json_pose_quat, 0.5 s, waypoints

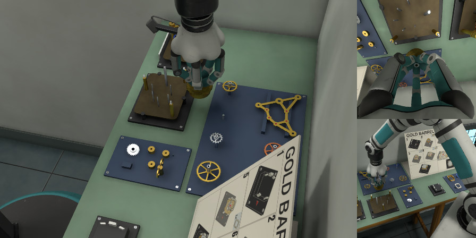R 605 -40 95, 0 -1 -100, 99 -10 0, 7, tips 0 -12 146, 11 -4 146, 7 9 145, -7 9 145, -11 -4 145. Base. Camera 421 -609 711, 14 61 -78, 95 -30 -6
{"arm": {"position": [0.605, -0.040, 0.095], "rotation": [0.003, 0.743, 0.669, -0.001], "gripper": 0.007, "thumb": [0.000, -0.012, 0.146], "index": [0.011, -0.004, 0.146], "middle": [0.007, 0.009, 0.145], "ring": [-0.007, 0.009, 0.145], "little": [-0.011, -0.004, 0.145]}, "base": [0.000, 0.000, 0.000]}

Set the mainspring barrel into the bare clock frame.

{"arm": {"position": [0.546, 0.038, 0.122], "rotation": [0.002, 0.744, 0.668, -0.001], "gripper": 0.000, "thumb": [0.000, -0.005, 0.142], "index": [0.002, -0.001, 0.140], "middle": [0.001, 0.001, 0.140], "ring": [0.000, 0.001, 0.140], "little": [-0.001, -0.002, 0.139]}}
